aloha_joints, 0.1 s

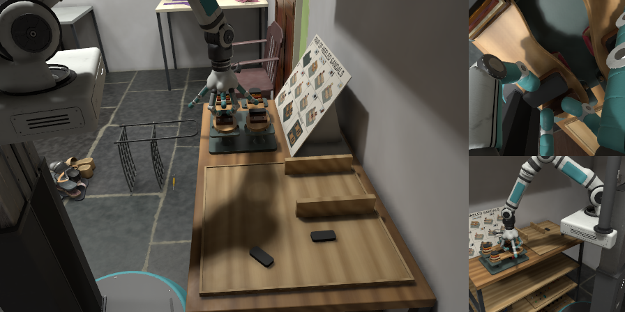R joints -33 48 103 -1 29 135, 494 278 901, -1 -1 -100, -19 -98 1, 37, tips 0 -27 133, 110 -36 132, 16 22 132, -16 22 132, -111 -36 131. Torso joints 815. Base. Camera 297 -762 1442, 17 81 -56, 97 -24 -4
[-0.572, 0.836, 1.806, -0.016, 0.509, 2.351, 0.24, 0.000, -0.027, 0.133, 0.110, -0.036, 0.132, 0.016, 0.022, 0.132, -0.016, 0.022, 0.132, -0.111, -0.036, 0.131, 0.815, 0.000, 0.000, 0.000]

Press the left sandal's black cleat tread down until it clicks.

[-0.574, 0.830, 1.811, -0.004, 0.501, 2.342, 0.24, 0.000, -0.027, 0.133, 0.113, -0.037, 0.129, 0.016, 0.021, 0.132, -0.016, 0.021, 0.132, -0.113, -0.036, 0.129, 0.815, 0.000, 0.000, 0.000]
